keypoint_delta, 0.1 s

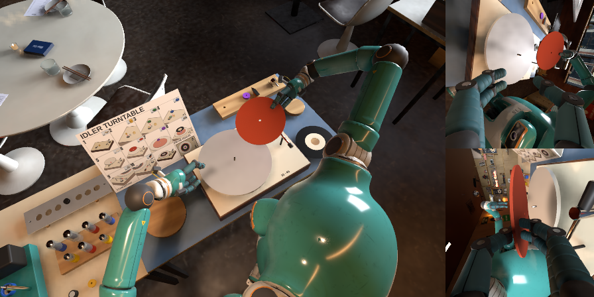R 164 826 652, -73 18 -66, 14 98 12, 0, tips 0 -9 144, 12 5 144, -12 7 144. L -114 782 353, 52 64 56, 44 -76 47, 44, tips 0 31 145, 12 -30 147, -12 -30 146. Base. Camera 1063, -4 87 49, 100 4 0

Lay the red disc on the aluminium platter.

R451504477526500475525500476t500529480i500484493m500488496 L500500500498504498502497502t500500500i500500499m500500500 B500500500
